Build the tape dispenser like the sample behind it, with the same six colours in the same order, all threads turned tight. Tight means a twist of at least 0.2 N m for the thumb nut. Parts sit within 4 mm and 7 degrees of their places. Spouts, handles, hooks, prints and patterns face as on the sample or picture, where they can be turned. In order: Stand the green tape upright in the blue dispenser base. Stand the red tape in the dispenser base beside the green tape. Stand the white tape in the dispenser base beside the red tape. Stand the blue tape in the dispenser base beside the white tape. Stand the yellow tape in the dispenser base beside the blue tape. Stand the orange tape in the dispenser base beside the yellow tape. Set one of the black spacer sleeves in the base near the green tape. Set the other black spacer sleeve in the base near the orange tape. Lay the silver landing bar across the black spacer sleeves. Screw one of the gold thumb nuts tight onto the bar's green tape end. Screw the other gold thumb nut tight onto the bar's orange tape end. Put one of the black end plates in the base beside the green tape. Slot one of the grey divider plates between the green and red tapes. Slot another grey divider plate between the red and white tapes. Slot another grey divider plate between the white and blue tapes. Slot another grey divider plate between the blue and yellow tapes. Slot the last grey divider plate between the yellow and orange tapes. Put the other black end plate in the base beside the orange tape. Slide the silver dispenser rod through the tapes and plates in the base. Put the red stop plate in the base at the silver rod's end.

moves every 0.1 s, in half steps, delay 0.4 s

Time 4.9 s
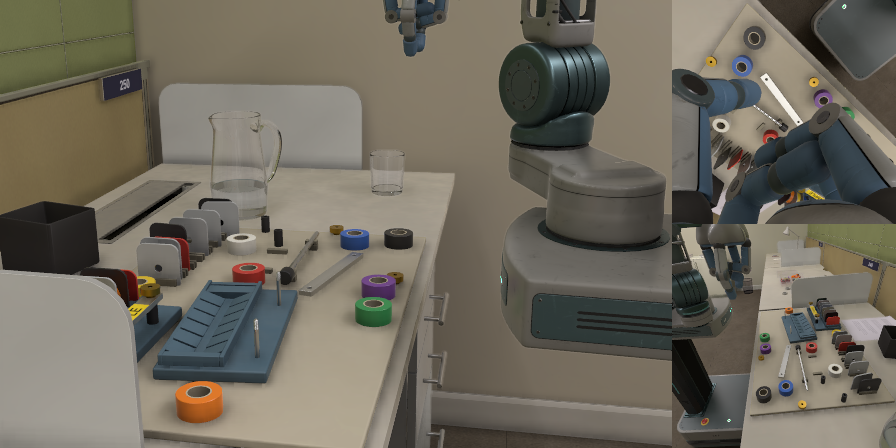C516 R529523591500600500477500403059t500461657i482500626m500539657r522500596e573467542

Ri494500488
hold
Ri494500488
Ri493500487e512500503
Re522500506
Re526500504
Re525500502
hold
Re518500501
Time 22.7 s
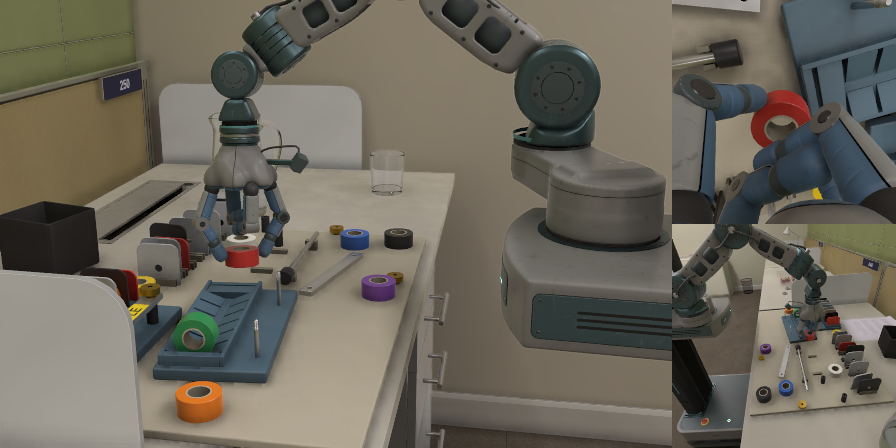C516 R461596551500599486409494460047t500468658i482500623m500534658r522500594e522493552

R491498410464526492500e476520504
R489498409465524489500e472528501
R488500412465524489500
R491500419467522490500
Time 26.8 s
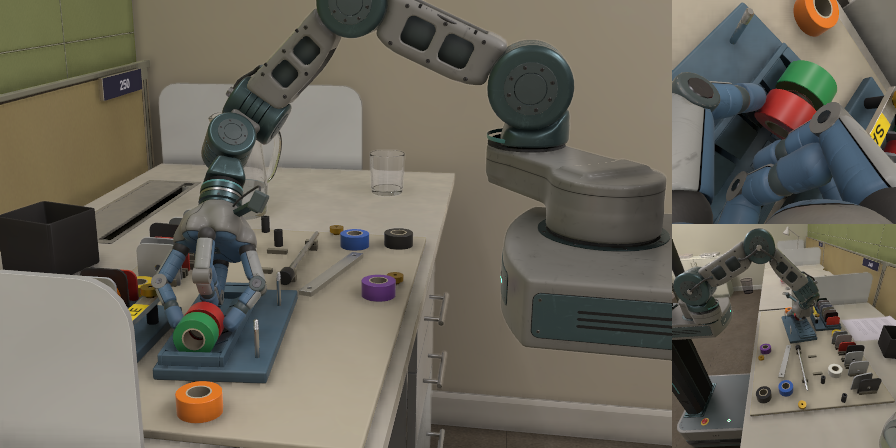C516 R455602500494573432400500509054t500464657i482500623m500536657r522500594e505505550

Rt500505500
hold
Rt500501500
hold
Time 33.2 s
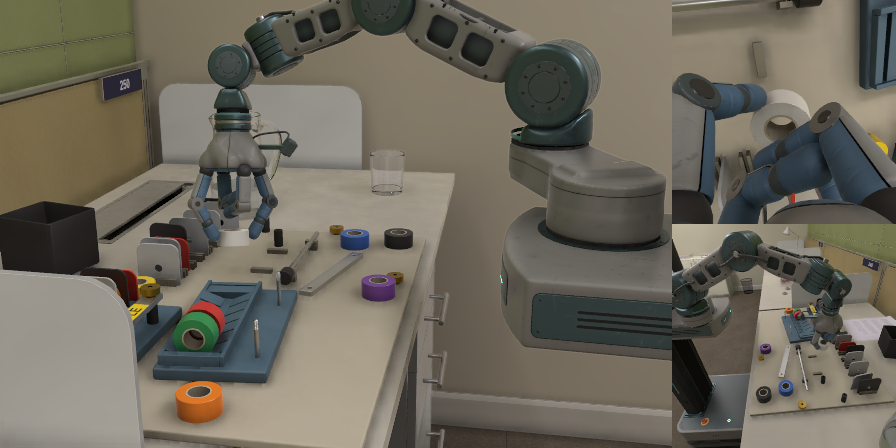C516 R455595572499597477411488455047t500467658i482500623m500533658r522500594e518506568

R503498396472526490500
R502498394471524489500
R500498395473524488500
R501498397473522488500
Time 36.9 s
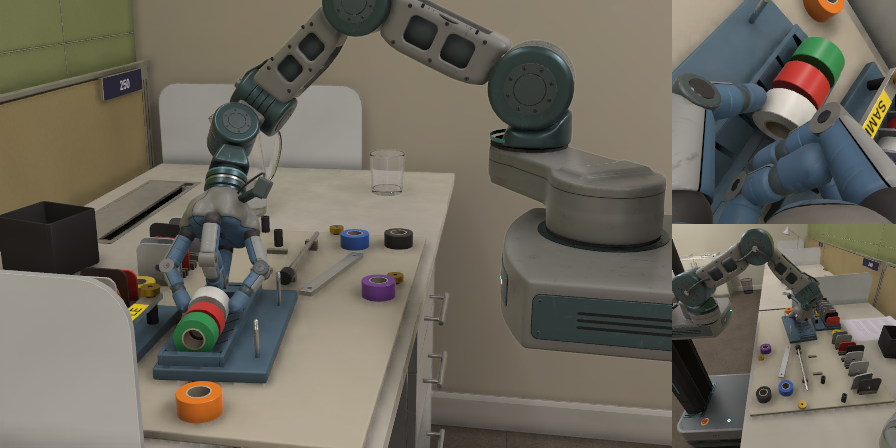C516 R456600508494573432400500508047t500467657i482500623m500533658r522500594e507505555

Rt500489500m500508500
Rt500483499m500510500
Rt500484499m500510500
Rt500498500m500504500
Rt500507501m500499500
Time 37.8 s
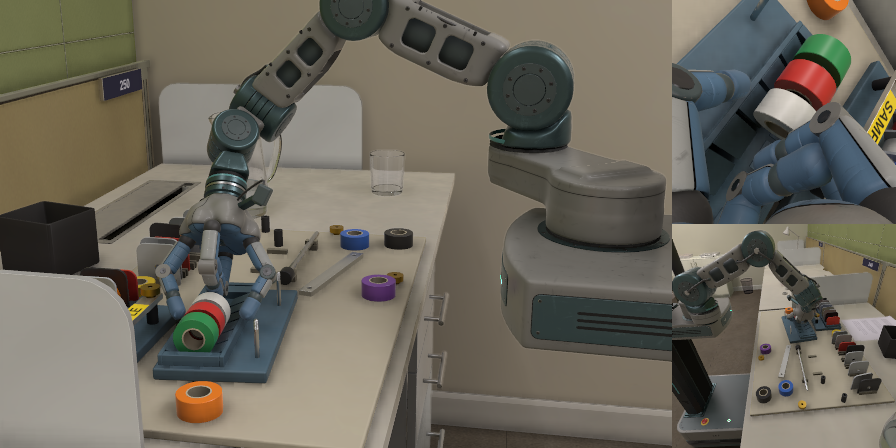C516 R456602508494573432400500508072t500451657i482500623m500542658r522500594e506506555

R501458513
R506422528502502499500
R522436556509504496500e549454518
R537474575515504495500
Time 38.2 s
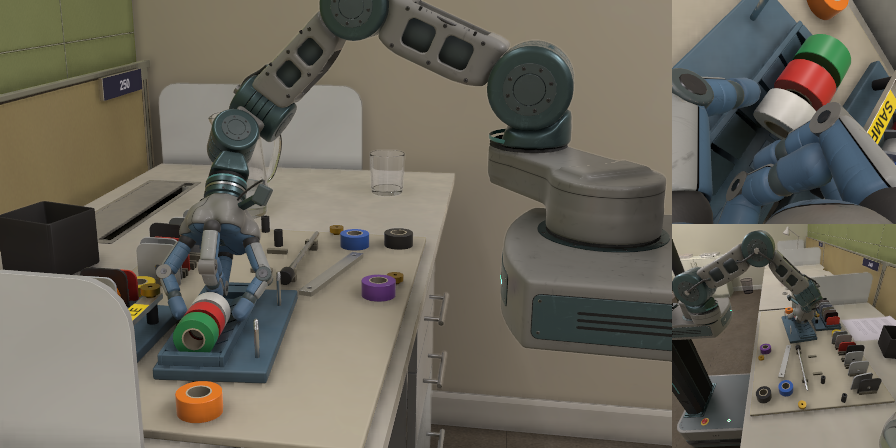C516 R456601508494573432400500508060t500461657i482500623m500539658r522500594e506506555

R545494589519506494500
R547498593521506493500
R547498593521506493500
R547498593521508493500
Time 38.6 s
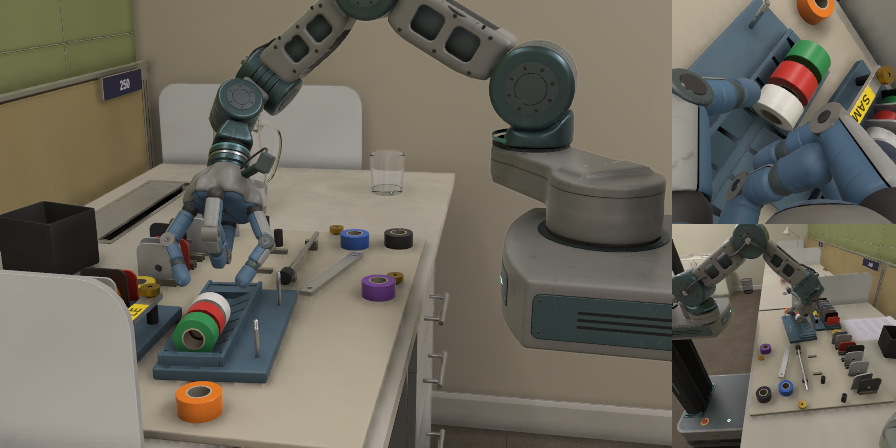C516 R458591514494575434401500510060t500461657i482500623m500539658r522500594e513499557

R546500591520508491500
R546500591521506493500
R544500592521506493500e547486512
R546498591521508493500e548488510
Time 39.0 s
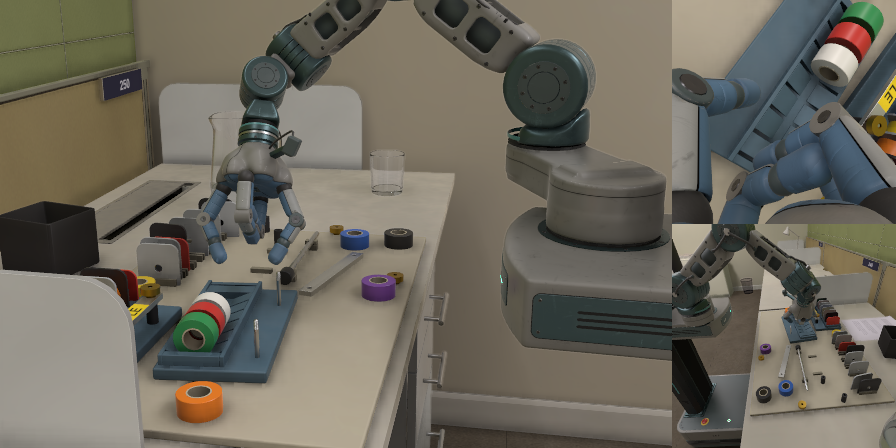C516 R469590536494585447401503516060t500461657i482500623m500539658r522500594e526491563

R546498591524508494500e546490506
R546500591524508494500e539486505
R547498593522508495500e535486506
R547500593522508495500e535492506
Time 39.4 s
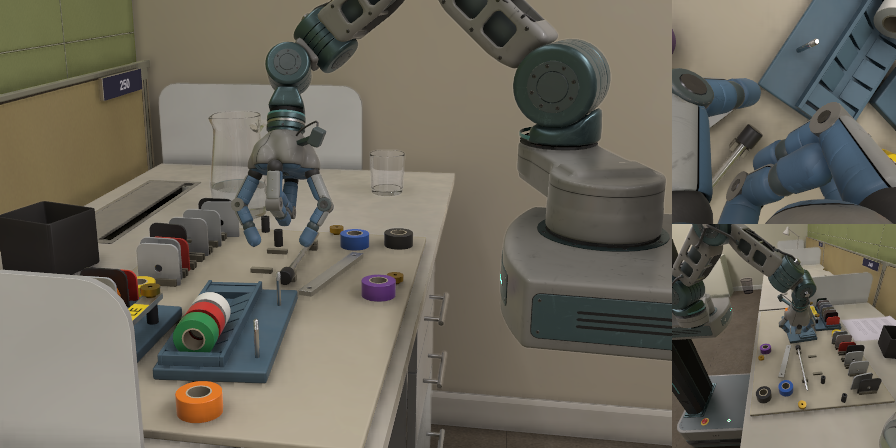C516 R477590554496591458402505521060t500461657i482500623m500539658r522500594e533489565

R546500591523508497500e533494505
R546498591523508497500
R544500592522510495500
R544504590522510495500
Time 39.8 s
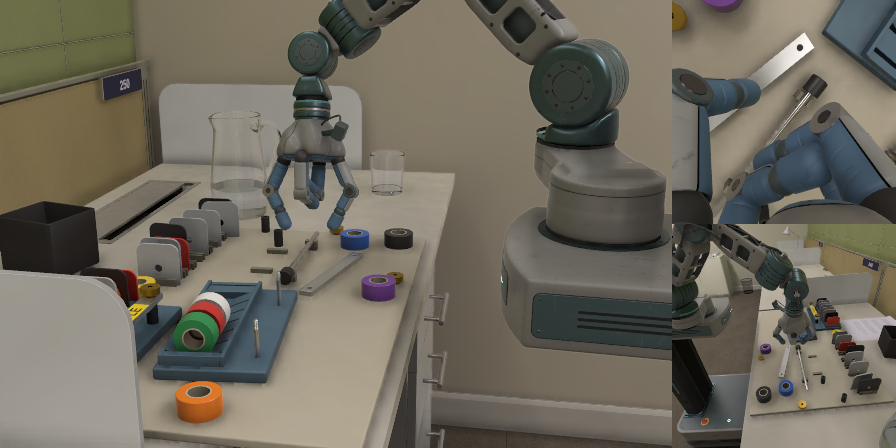C516 R487590574497596473404505528060t500461657i482500623m500539658r522500594e542486567

R537518575518506496500
R527530558514504498500
R517530538511504500500
R510520522
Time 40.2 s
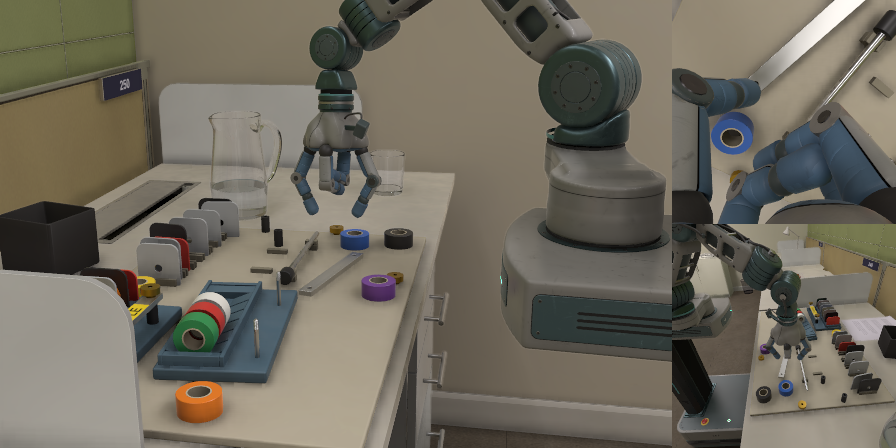C516 R498590594498599488406503534060t500461657i482500623m500539658r522500594e549485569

R504508509504502500500
R502502504
hold
hold
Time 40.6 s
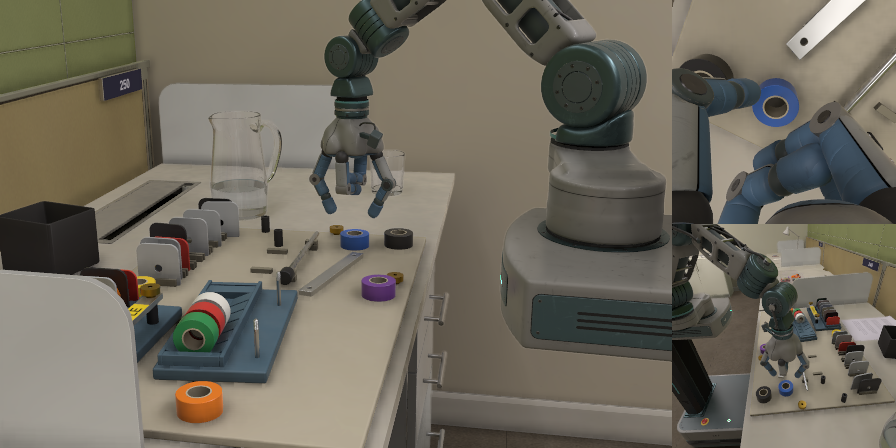C516 R504595607500600499408500539060t500461657i482500623m500539658r522500594e550487572

R497528499
R497554499
R500552500
R500532500
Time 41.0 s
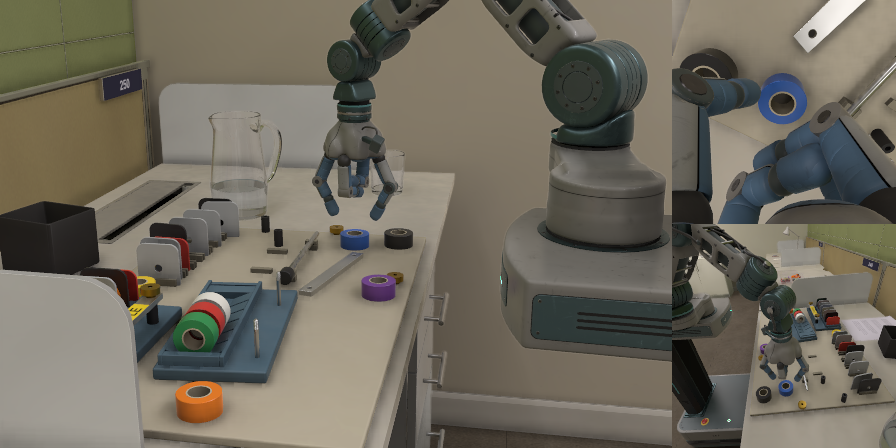C516 R505596608500600500408500539060t500461657i482500623m500539658r522500594e550487572

R502520499
R500516500
hold
hold
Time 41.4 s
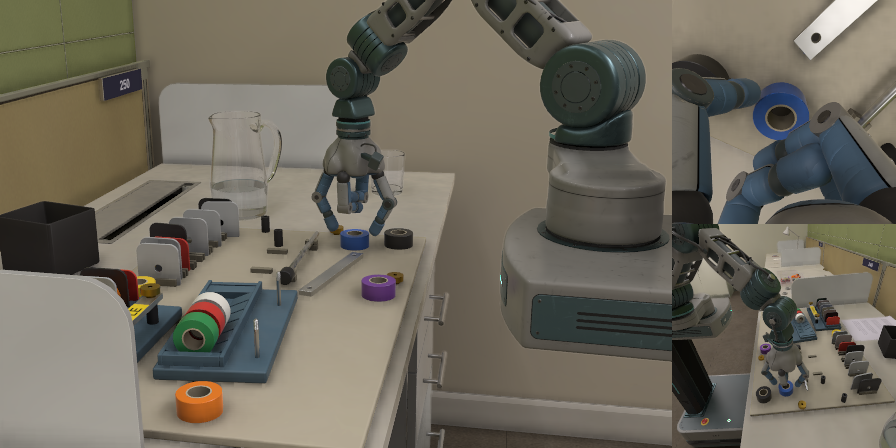C516 R504604608500600500408500539060t500461657i482500623m500539658r522500594e547491574

hold
hold
Rt500507500m500493500
hold
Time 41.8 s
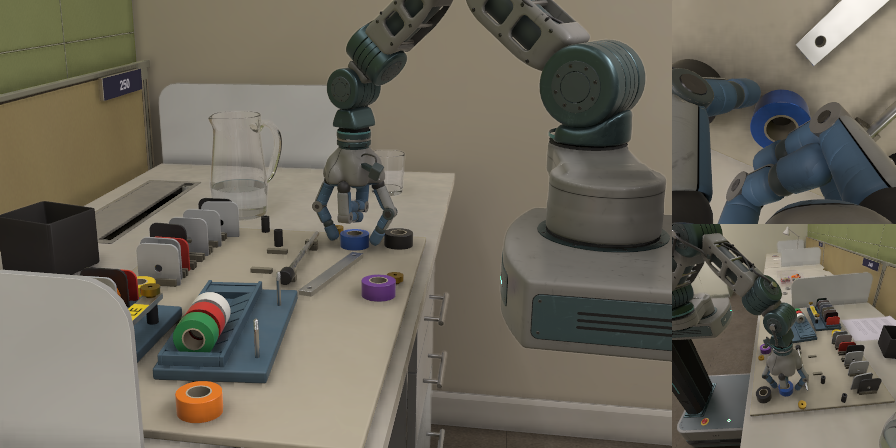C516 R504608608500600500408500539060t500461657i482500623m500539658r522500594e546493575

Rt500505500
hold
Rt500503500m500496499
Rt500504500m500495498
Rt500505499m500493497
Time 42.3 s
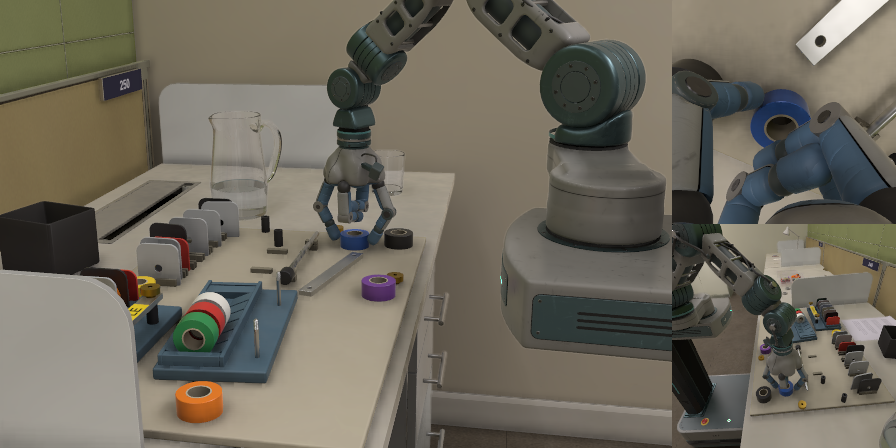C516 R505607608500600500408500539050t500466657i482500623m500535658r522500594e546493575

Rm500492497
Rt500505498m500492496
Rt500505497m500491496
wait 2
R499454498499498498500e519484488
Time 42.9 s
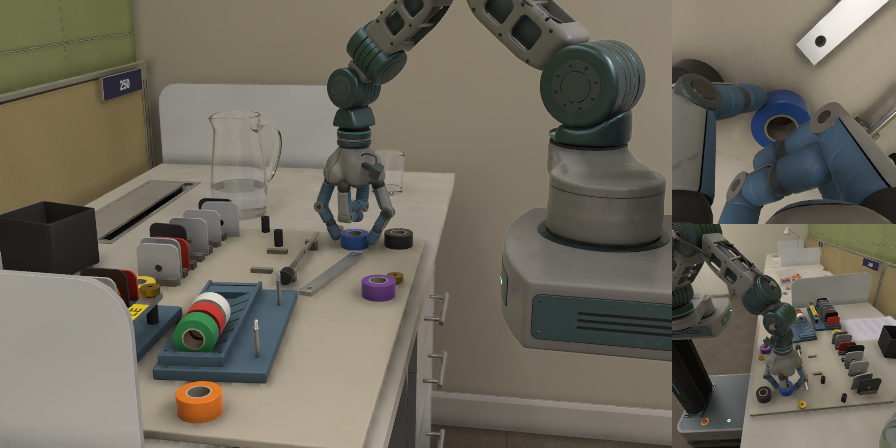C516 R505607608500600500408500539048t500467658i482500623m500534658r522500594e546493575

R496412491497498499500
R485404470494498501500
R469430444487494501500
R454462424479492503500
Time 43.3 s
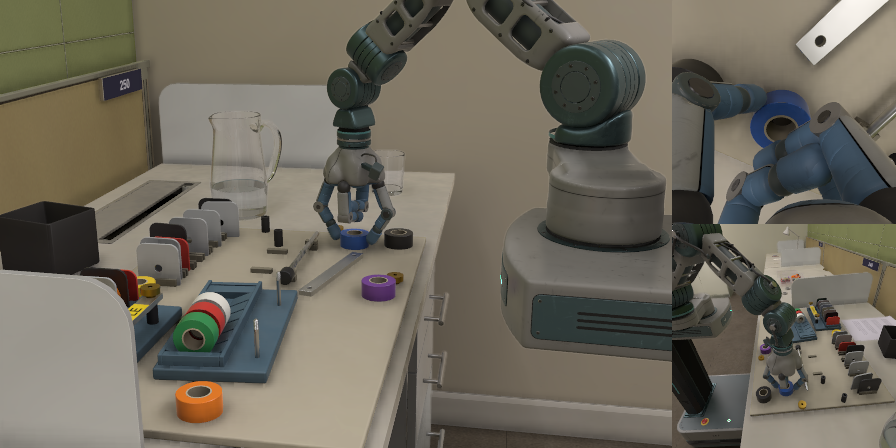C516 R504607608500600500408500539047t500467657i482500623m500533657r522500594e546493575

R450486411476490504500
R448498405476490504500
R444500402476490504500
R444500402474490505500
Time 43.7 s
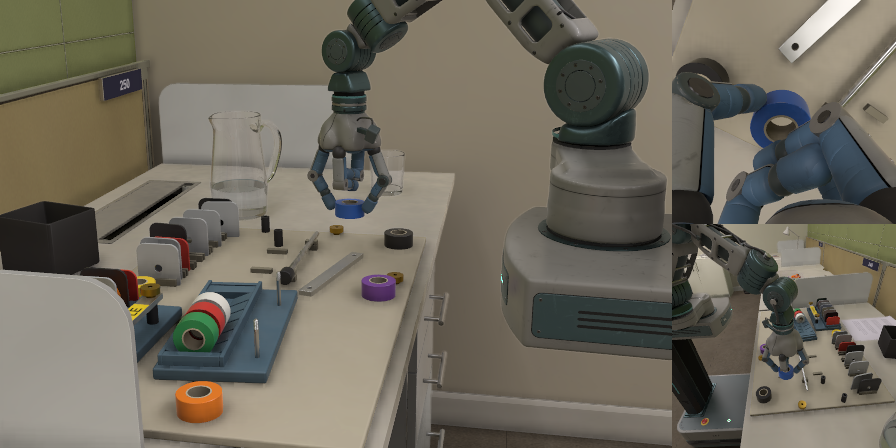C516 R501591602499600496407501537047t500467657i482500623m500533657r522500594e550485570

R447502403474490505500
R447502403474490505500e456520499
R447502403475490507500e458524499
R447502403475490507500e455524496
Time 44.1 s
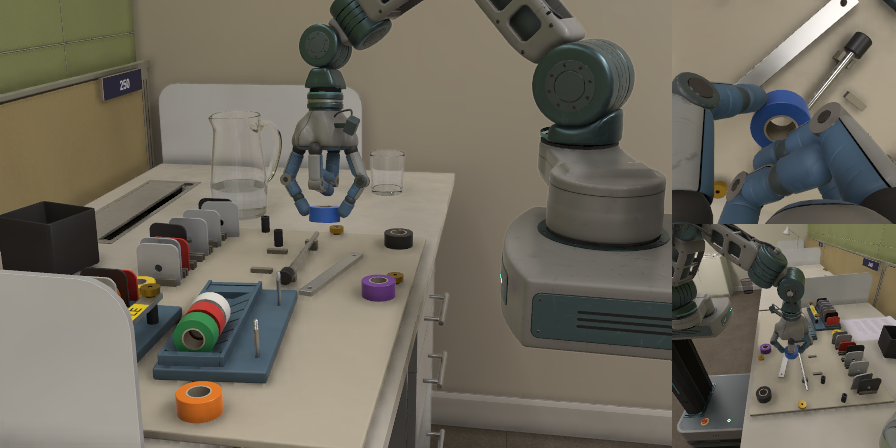C516 R490589582498598479405504530047t500467657i482500623m500533657r522500594e544485568

R446500401475492507500e449524494
R444502402475492509500
R447502403475492509500
R447502403474492509500
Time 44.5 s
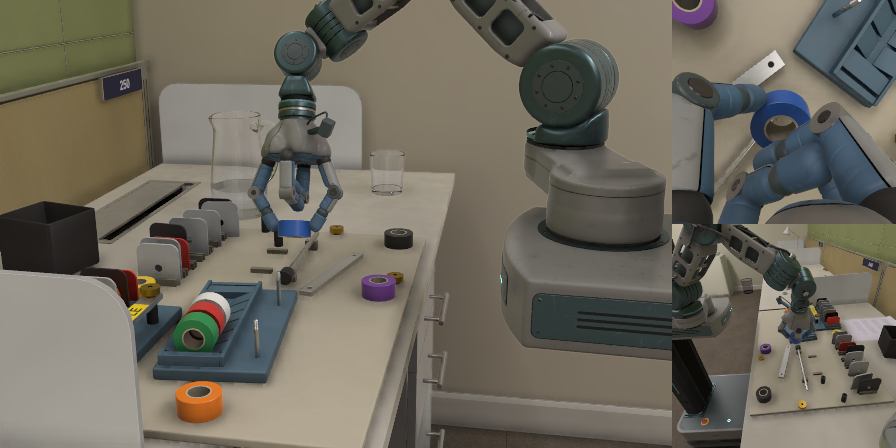C516 R479589562497593462403505522047t500467657i482500623m500533657r522500594e536489567

R446504406475492509500
R454516420479494507500
R465526435483494505500
R477526458486496504500
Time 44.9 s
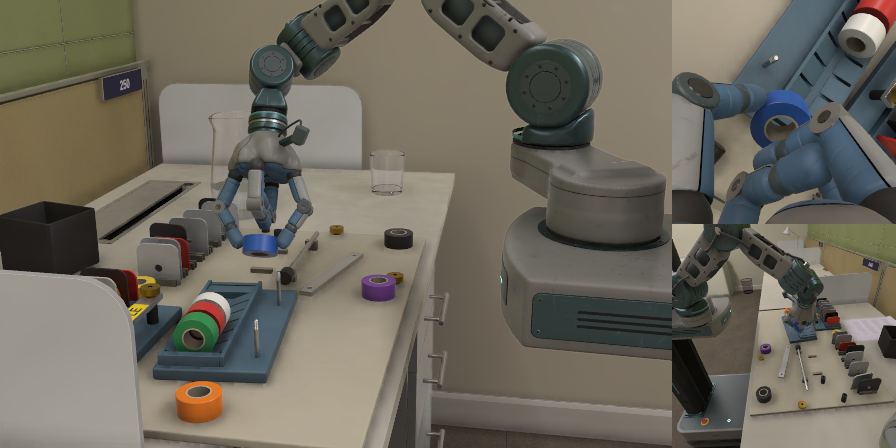C516 R468589541495585447401504515047t500467657i482500623m500533657r522500594e525493565

R487518475
R495508489
R498500496499500503500
hold
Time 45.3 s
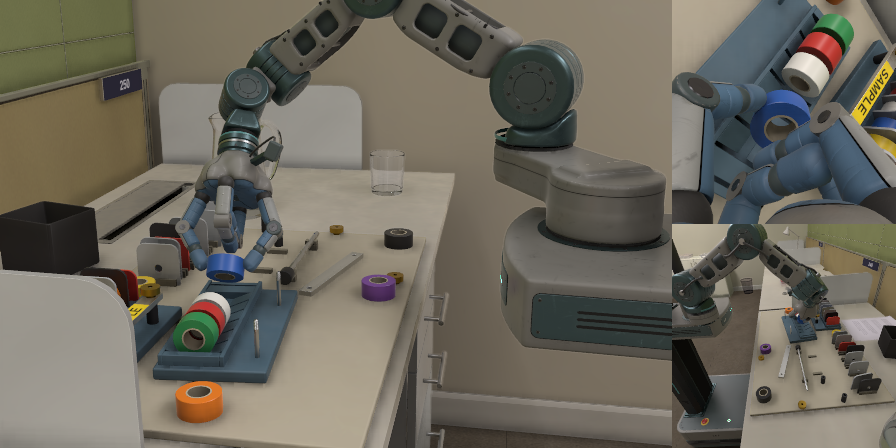C516 R459591523495576435400501509047t500467657i482500623m500533657r522500594e513501562

R500500500
R500504500
R500518500
R500530500
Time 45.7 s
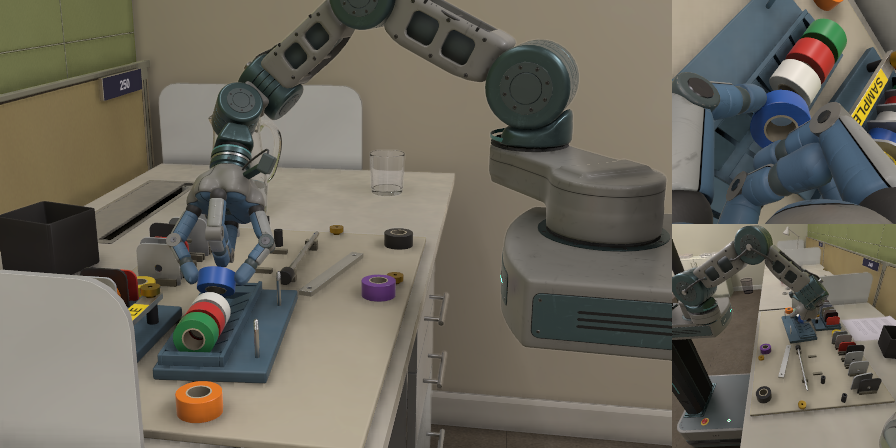C516 R457594520495573432400500508047t500467657i482500623m500533657r522500594e510503561

R500530500
R500522500
R501512508
R500504515
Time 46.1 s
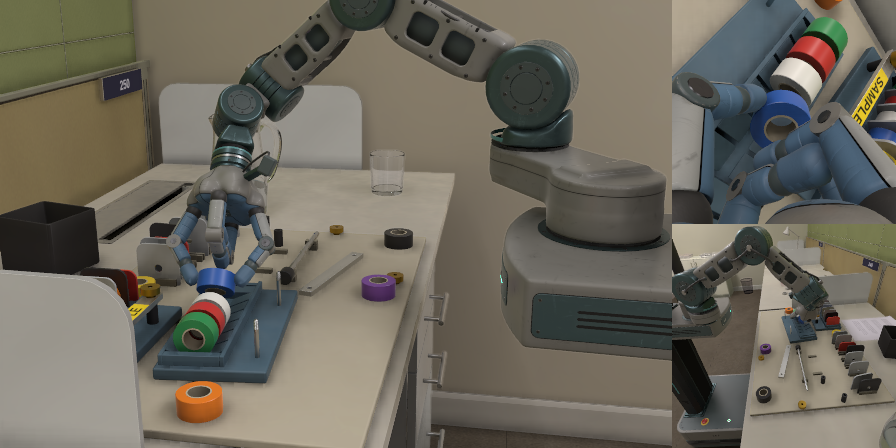C516 R457595520494573432400500508047t500467657i482500623m500533657r522500594e510504561

R501502522
R501506522
R502508519t500502501m500500502
R501510517m500499503e505516511
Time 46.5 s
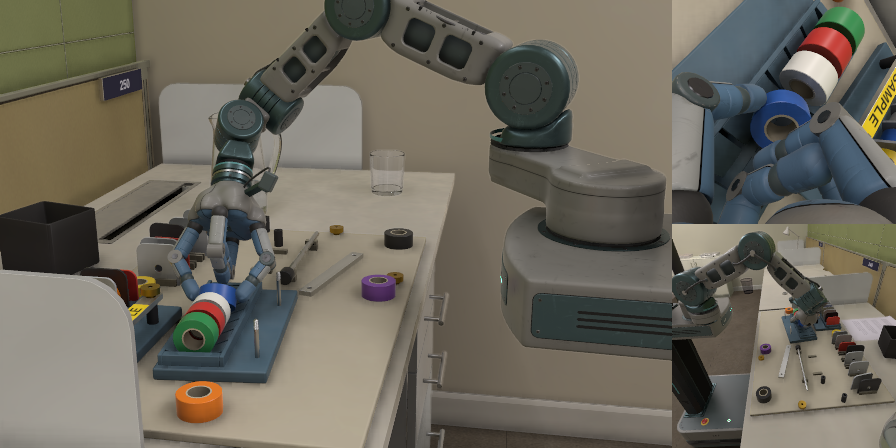C516 R457600520494573432400500508047t500467657i482500623m500533656r522500594e509507562

R500508511t500504502m500497502
Rt500505501m500496501
Rt500506499m500495499
Rt500506496m500495497
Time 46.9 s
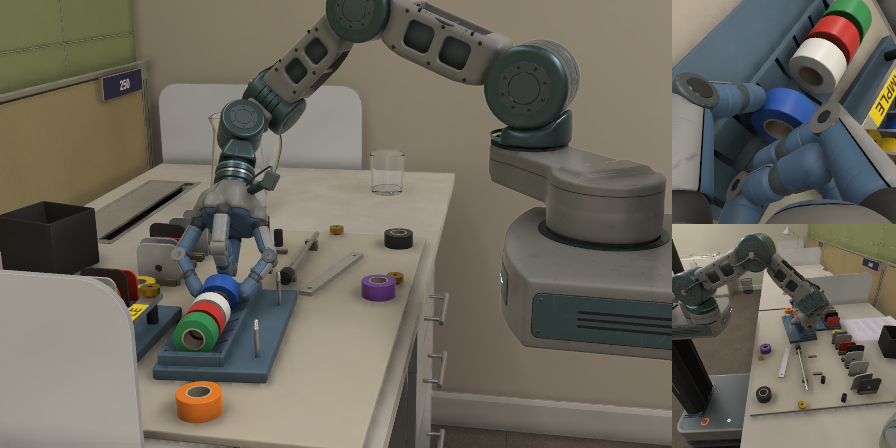C516 R457601525494573432400500508048t500466657i482500623m500533657r522500594e509508564

R500500500
R500492500
R499484498
R499484483500502500500t500498501m500496498
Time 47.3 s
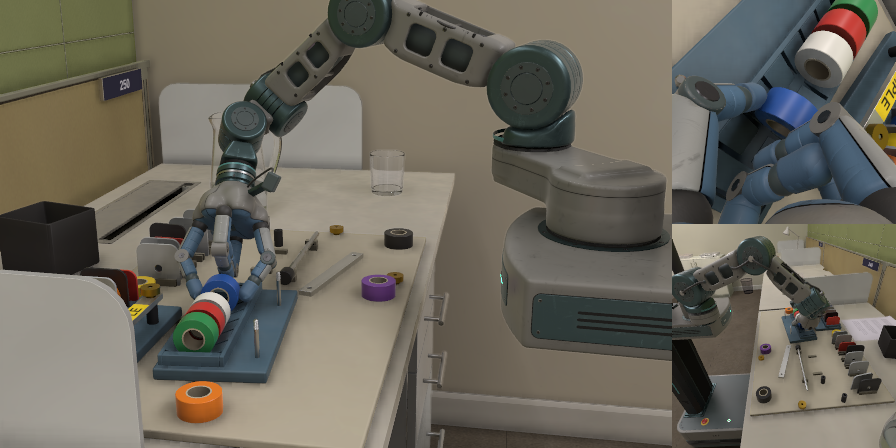C516 R457601526494573432400500508048t500467660i482500623m500534660r522500594e510510565

R498488466t500496501m500493497
R497496458t500496501m500492496
R496504460t500499500m500492496
R498514475t500503499
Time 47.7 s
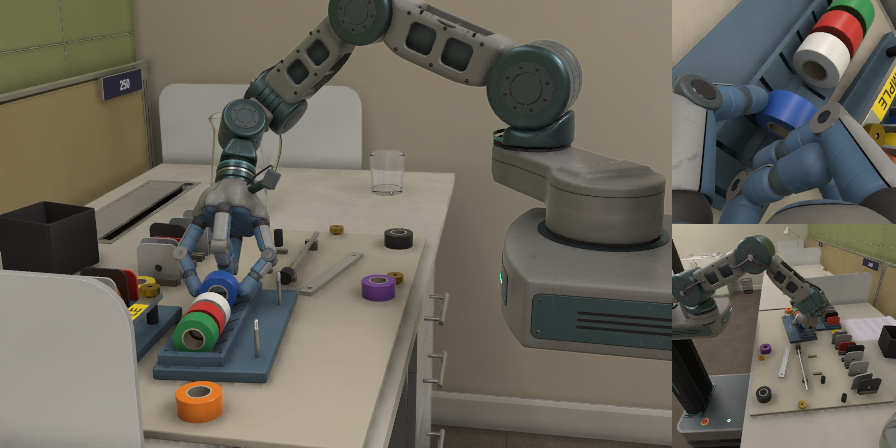C516 R457600526494573432400500508048t500469657i482500623m500535659r522500594e510509565

R500518489t500508498m500496500
R500512500
hold
R500500500
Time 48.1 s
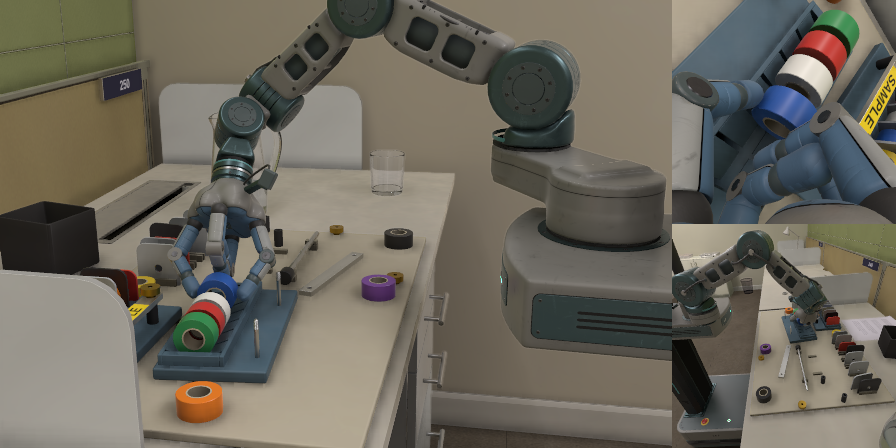C516 R457599518494573432400500509049t500463659i482500623m500530656r522500594e509506561

Rt500501499m500499500
Rt500492499m500506500
Rt500487499m500509500
Rt500487500m500509500
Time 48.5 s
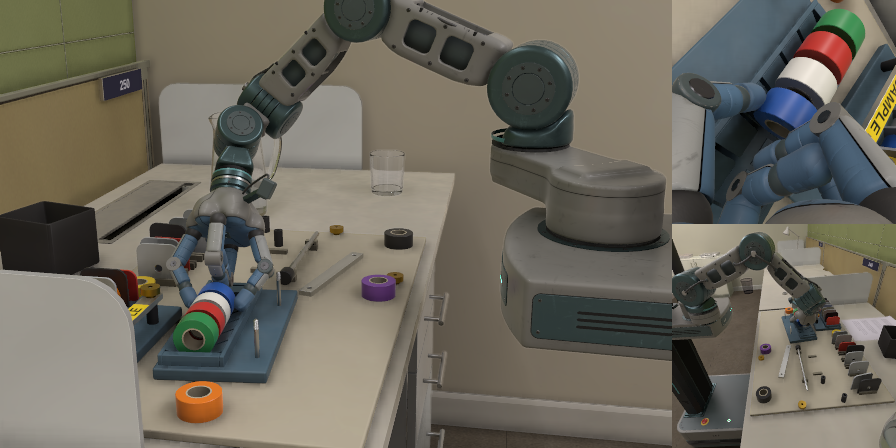C516 R457602517494573432400500509048t500466658i482500623m500533657r522500594e508507560

Rt500498501m500503500
Rt500505501m500499500
Rt500507500m500497500
hold
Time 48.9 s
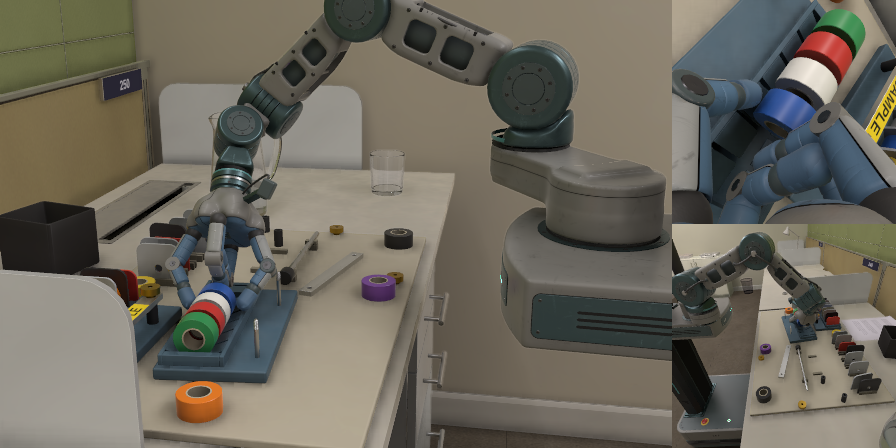C516 R457602517494573432400500509059t500459657i482500623m500537658r522500594e508507560

hold
hold
hold
R500460511
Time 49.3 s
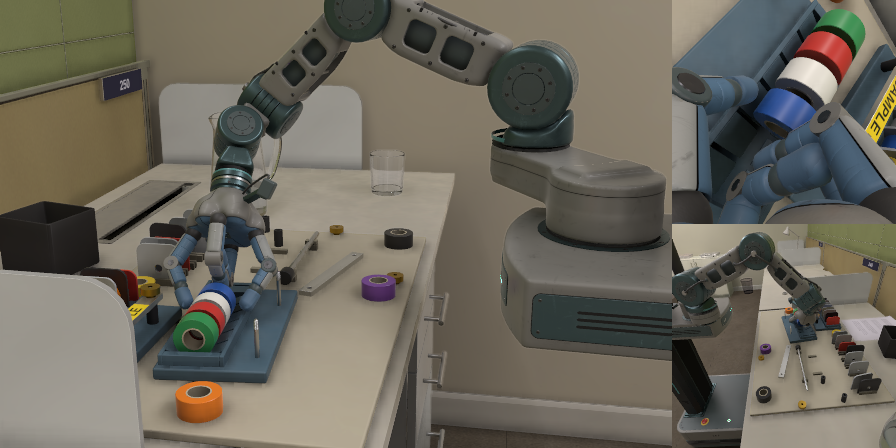C516 R457602517494573432400500509062t500459658i482500623m500540658r522500594e508507560

R499426522502500499500
R480436535513500499500
R458470538525500498500
R443492540533500496500
R441498541535500496500
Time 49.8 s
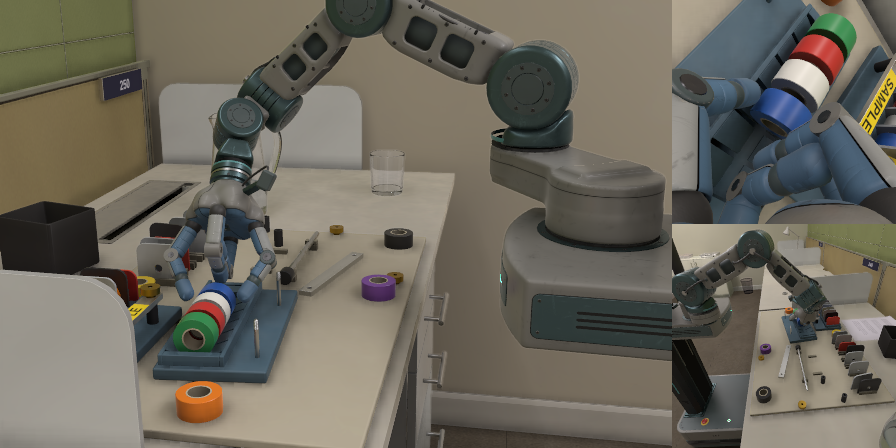C516 R456596518493573432400499509060t500461657i482500623m500539658r522500594e509506560

R442498543535500496500
R440500542536500497500e474510470
R441500541538500497500e472516466
R441500541538500497500
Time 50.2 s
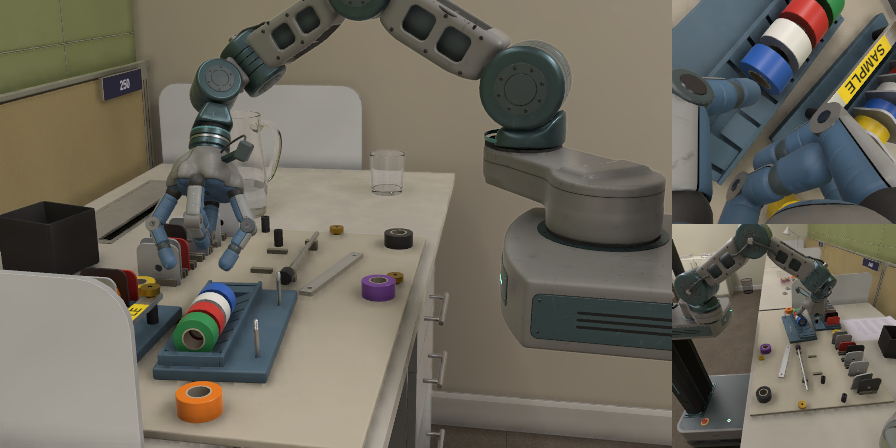C516 R448590527495584447400500509060t500461657i482500623m500539658r522500594e509500558

R439500540538500497500
R441504541536500497500
R450516535532500499500
R457530527528500499500
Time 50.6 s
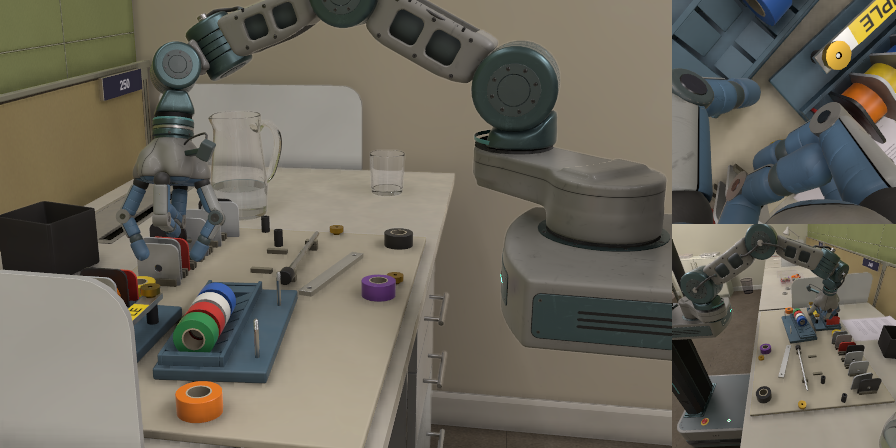C516 R436590537498595470400500509060t500461657i482500623m500539658r522500594e503502552

R470530517522500499500
R483522512513500499500
R492510506507498501500
hold
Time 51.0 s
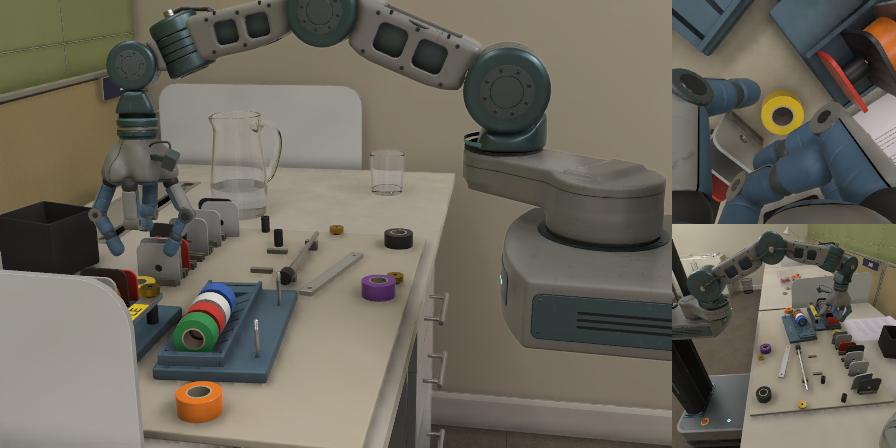C516 R425592545499600492400500509060t500461657i482500623m500539658r522500594e495508544

hold
hold
R502528499
R502552499
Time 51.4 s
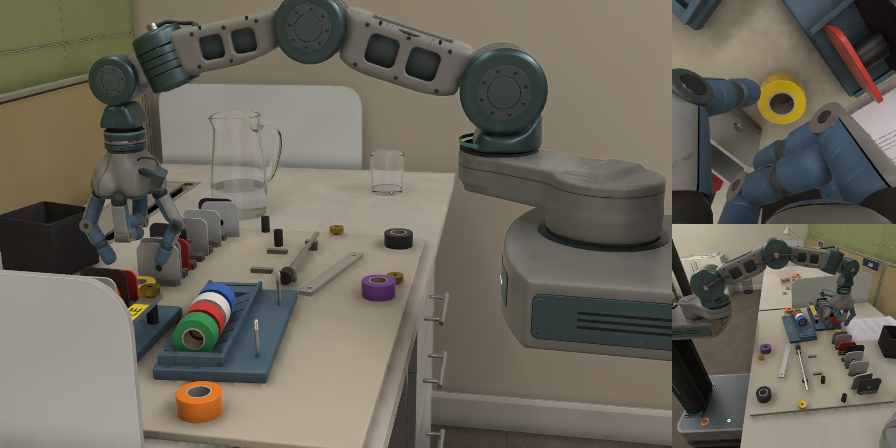C516 R421596548500600499400500508060t500461657i482500623m500539658r522500594e491513540

R500552500
R500534500500502500500
R500522500
R500514500
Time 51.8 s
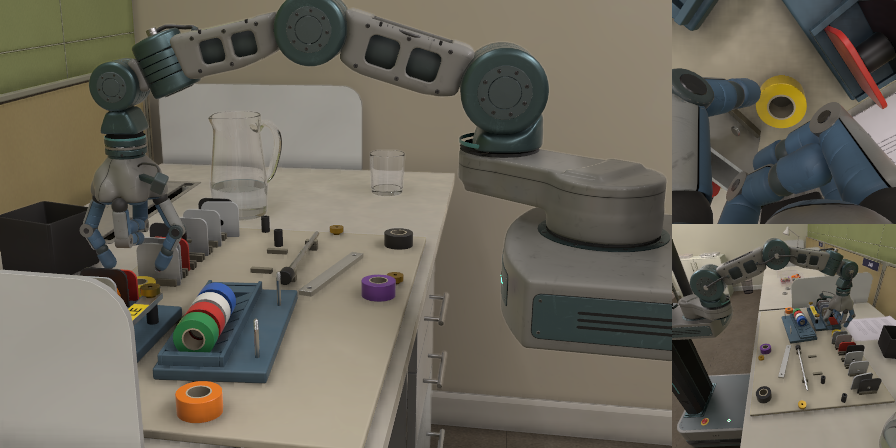C516 R422600548500600500400500508060t500461657i482500623m500539658r522500594e491513539

R500508500
hold
hold
hold
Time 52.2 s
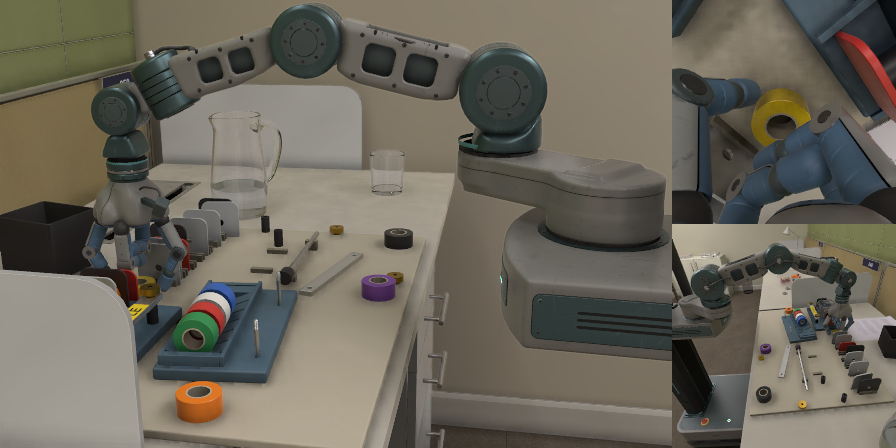C516 R422607548500600500400500509060t500461657i482500623m500539658r522500594e489517539

Rt500507500m500494500
hold
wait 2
Rt500502500m500496499
Rt500503499m500494498
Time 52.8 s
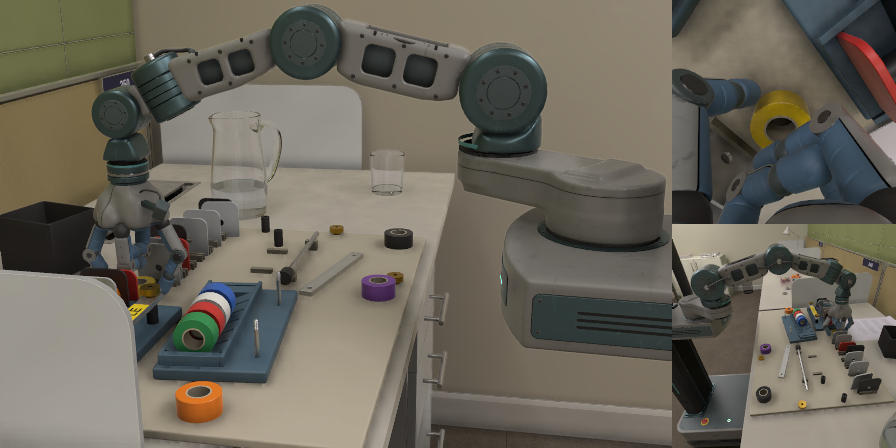C516 R422608548500600500400500509057t500462658i482500623m500538658r522500594e489518539

Rt500504499m500493498
Rm500492498
Rt500505498m500491497
Rm500490497
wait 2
R507458497496500500500e516482511
R518422492489500500500
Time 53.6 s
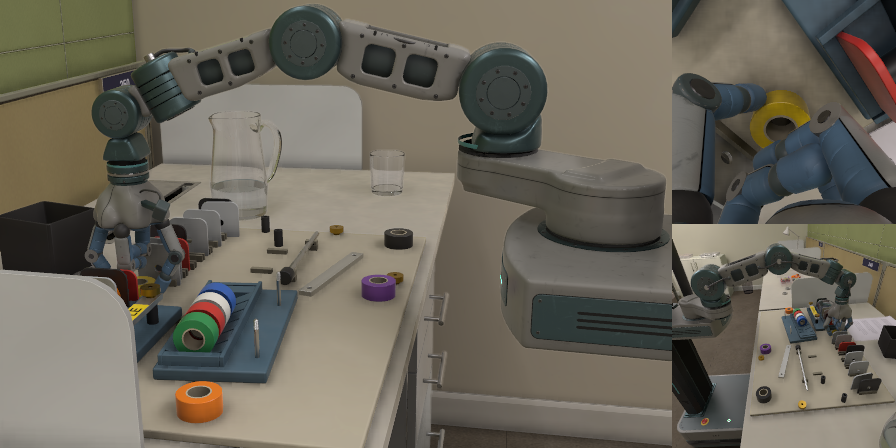C516 R422608548500600500400500509048t500467658i482500623m500533658r522500594e489518539

R539432485477500503500
R557470475467500504500
R564490472461500502500
R567494469460500502500
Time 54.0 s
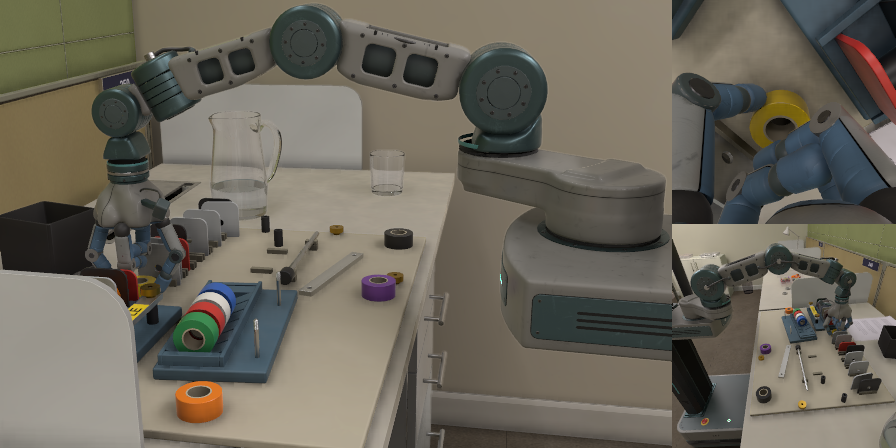C516 R422605547500600499400500509047t500467657i482500623m500533658r522500594e490517540

R567496469458500503500
R567496469457498501500
R567496469457498501500
R566498467458500503500
